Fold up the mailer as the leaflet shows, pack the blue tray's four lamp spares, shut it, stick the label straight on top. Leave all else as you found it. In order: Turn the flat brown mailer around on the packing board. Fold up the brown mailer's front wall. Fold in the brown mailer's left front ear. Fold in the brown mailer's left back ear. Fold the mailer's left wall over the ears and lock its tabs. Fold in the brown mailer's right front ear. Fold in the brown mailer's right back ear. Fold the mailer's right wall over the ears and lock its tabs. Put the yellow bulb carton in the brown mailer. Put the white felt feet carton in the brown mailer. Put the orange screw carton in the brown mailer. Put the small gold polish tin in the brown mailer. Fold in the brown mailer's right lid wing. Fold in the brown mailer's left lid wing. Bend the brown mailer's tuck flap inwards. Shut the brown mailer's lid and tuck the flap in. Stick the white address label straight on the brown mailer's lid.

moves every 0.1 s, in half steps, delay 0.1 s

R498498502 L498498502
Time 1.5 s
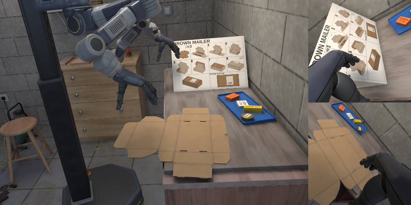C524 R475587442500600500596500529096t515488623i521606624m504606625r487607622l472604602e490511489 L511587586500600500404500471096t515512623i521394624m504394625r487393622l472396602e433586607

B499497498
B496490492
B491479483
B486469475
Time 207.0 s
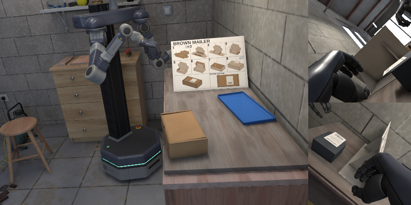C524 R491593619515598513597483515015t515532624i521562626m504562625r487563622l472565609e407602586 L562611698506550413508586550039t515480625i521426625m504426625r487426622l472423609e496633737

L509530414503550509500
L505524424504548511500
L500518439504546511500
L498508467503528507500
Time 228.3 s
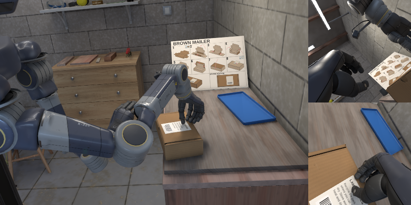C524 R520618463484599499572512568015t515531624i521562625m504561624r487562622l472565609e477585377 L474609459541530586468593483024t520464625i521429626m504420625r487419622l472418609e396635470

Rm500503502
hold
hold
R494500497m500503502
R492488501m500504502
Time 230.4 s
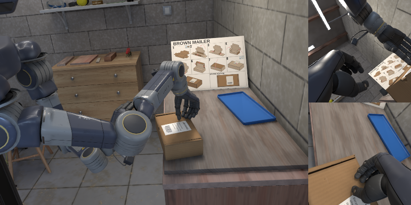C524 R517619473483598498569514571014t515531624i521562625m504560624r487563621l472565609e476583386 L474609459541530586468593483024t520464625i521429626m504420625r487419622l472418609e397635470

hold
Ri500501500
R502502498m500507503r500499500
R502494498
R497486491
R480486462m500506502
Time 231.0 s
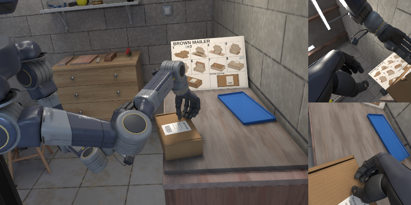C524 R517618473483599498569514571016t515531624i521562626m504563626r487563621l472565609e476582386 L474609459541530586468593483024t520464625i521429626m504420625r487419622l472418609e397635470

R467494433m500499499
R473508443m500496498
R487520471m500495498
R495518493
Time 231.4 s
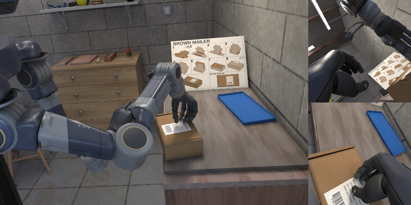C524 R513617463483599498569513571017t515531624i521562626m504565626r487562621l472565609e476587375 L474609459541530586468593483024t520464625i521429626m504420625r487419622l472418609e397635470

R496508499
R496498499
R492488499
R472486497m500501501e503494492
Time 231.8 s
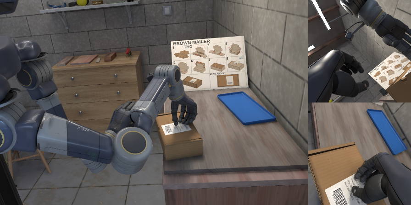C524 R512618462483599498569513571015t515531624i521562625m504562625r487562621l472565609e476588374 L474609459541530586468593483024t520464625i521429626m504420625r487419622l472418609e397635470

R454490496
R462508495
R482520497
R494516499
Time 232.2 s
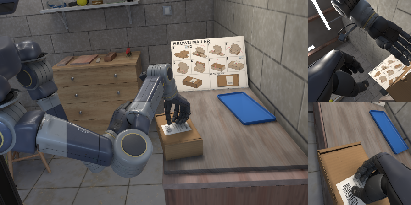C524 R506618461483599498569514571016t515531624i521562626m504563626r487562621l472565609e476589372 L474609459541530586468593483024t520464625i521429626m504420625r487419622l472418609e397635470

hold
R496498499
R492486499
R474484498
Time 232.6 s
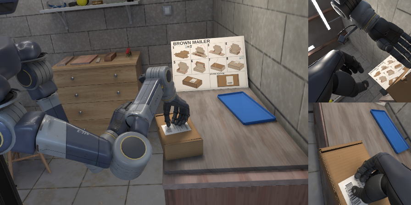C524 R505619461483599498569513571015t515531624i521562626m504562625r487562621l472565609e475590372 L474609459541530586468593483024t520464625i521429626m504420625r487419622l472418609e397635470

R458492495
R465510494
R482520499
R494516501
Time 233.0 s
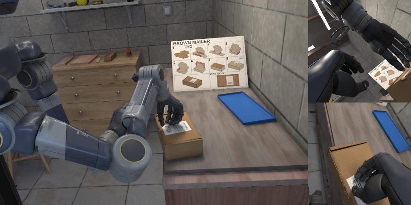C524 R499618460483599498569513571016t515531624i521562626m504562626r487562621l472565609e475591370 L474609459541530586468593483024t520464625i521429626m504420625r487419622l472418609e397635470

hold
R496496499
R497486493
R500484465e501494472
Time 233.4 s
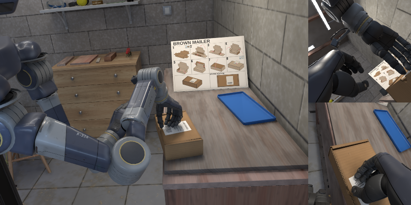C524 R498619460483599498569514571015t515531624i521562626m504562625r487562621l472565609e474592370 L474609459541530586468593483024t520464625i521429626m504420625r487419622l472418609e397635470

R500492439
R498508451
R500520478
R499516494
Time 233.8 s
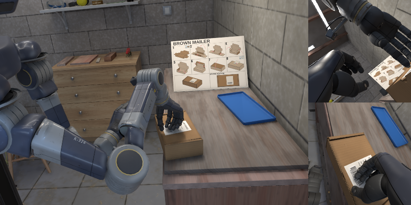C524 R499618451483599498569513571016t515531624i521562626m504562626r487562621l472565609e473593362 L474609459541530586468593483024t520464625i521429626m504420625r487419622l472418609e397635470

hold
R498496500
R502486500
R524484502
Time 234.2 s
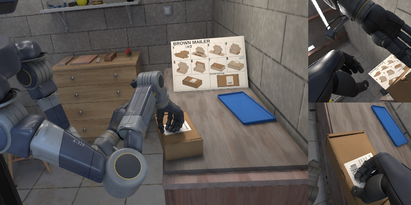C524 R499619450483599498569513571015t515531624i521562626m504562625r487562621l472565609e473594362 L474609459541530586468593483024t520464625i521429626m504420625r487419622l472418609e397635470

R542490505
R534506506
R516518503
R504516501
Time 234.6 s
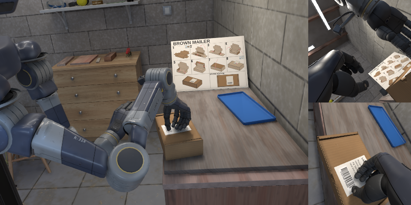C524 R506618451483598498569514571016t515531624i521562626m504562626r487562621l472565609e474592364 L474609459541530586467593483024t520464625i521429626m504420625r487419622l472418609e397635470

hold
R498496498
R498484498
R498466500m500502501e512476502
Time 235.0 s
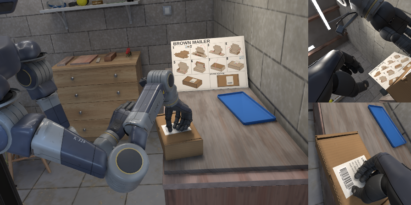C524 R506619451483599498569514571015t515531624i521562625m504561625r487562621l472565609e474592364 L474609459541530586468593483024t520464625i521429626m504420625r487419622l472418609e397635470

R496458501
R496472499m500500499
R496488501m500499500
hold
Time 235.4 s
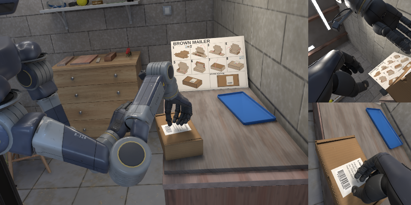C524 R506612451483598498569514571016t515531624i521562626m504563626r487562621l472565609e476588364 L474609459541530586468593483024t520464625i521429626m504420625r487419622l472418609e397635470

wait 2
R498500500
hold
R498500498
hold
R498500500
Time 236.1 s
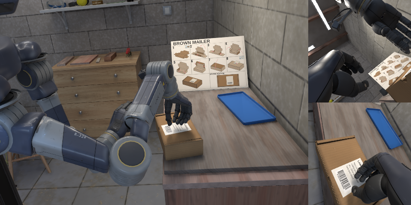C524 R506612451483598498569514571015t515531624i521562626m504562626r487562621l472565609e476588364 L474609459541530586468593483024t520464625i521429626m504420625r487419622l472418609e397635470

hold
hold
R499472496500502500500t500492500i500508500m500509500r500509500l500508500 L495492505t495518500i500496500m500505500r500505500l500505500
R498446487502504498500t500484500i500517500m500515500r501512500l499516500 L492484509t495526500i500487500m500497500r500497500l500496500
R500448467507508497500t500478500i500522500m500521500r501518501l499521500 L490482510t496525499i500486500m500494500r500494500l500494500
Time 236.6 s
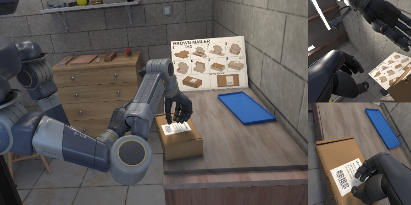C524 R507608450483598498570514570023t515528624i521566626m504566626r487566621l472568609e476587364 L474608460541530586468593483032t517471625i521427626m504422625r487421622l472420609e396635470

R501464447511514498500m500517500r500514501l501515500 L490482510r500493500
R503474436514516498500r500512500 L492482511
R503476434515516496500l501503500e478518439 L492480511
R503478436513516496500e476516439 L490482510
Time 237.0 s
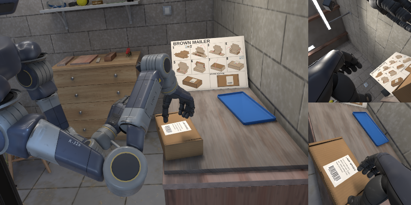C524 R507601439485599509577506564061t515509624i521585626m504585626r488584622l473587610e474588356 L472604462541530586467593483061t515491624i521415626m504415625r487414622l472412609e395636471

R502480441513516498500 L490484510
R500488464508510499500l500501500 L495490507
Rl500502499 L497496504
hold
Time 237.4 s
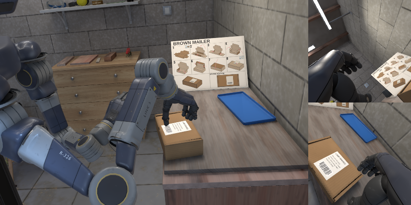C524 R508597429488598518583500556062t515508624i521585626m504586626r488586622l472588609e470592345 L471601463541530586467593483061t515491624i521415626m504415625r487414622l472412609e393636472

hold
R496498501
Rl499503499
Rl499503499
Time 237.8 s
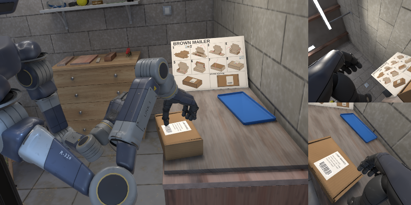C524 R508597429488598517582500557062t515508624i521585626m504586626r488586622l473587610e470592345 L471601463541530586468593483061t515491624i521415626m504415625r487414622l472412609e393636472

hold
hold
hold
hold
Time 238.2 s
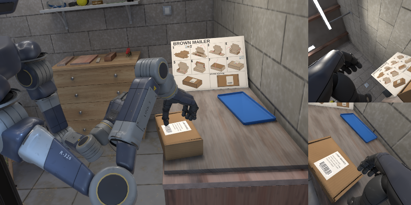C524 R508597429488598517582500557062t515508624i521585626m504586626r488586622l473587610e470592345 L471601463541530586467593483061t515491624i521415626m504415625r487414622l472412609e393636472

hold
hold
hold
hold
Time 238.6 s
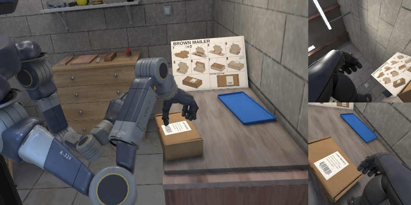C524 R508597429488598517582500557062t515508624i521585626m504586626r488586622l473587610e470592345 L471601463541530586468593483061t515491624i521415626m504415625r487414622l472412609e393636472

done
